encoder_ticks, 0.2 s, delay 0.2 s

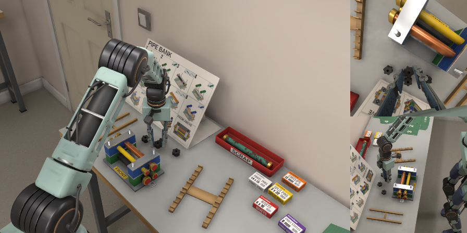R joints -11 51 15 84 -16 47 -8, 564 205 58, 0 0 -100, -64 77 0, 30. Torso joints 427. Base. Camera -140 -493 974, 59 51 -63, 66 -75 0
1925,2626,2222,3009,1867,2581,1958,30,427,0,0,2048

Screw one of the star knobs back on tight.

2017,2567,2366,3001,1781,2691,1492,0,427,0,0,2048
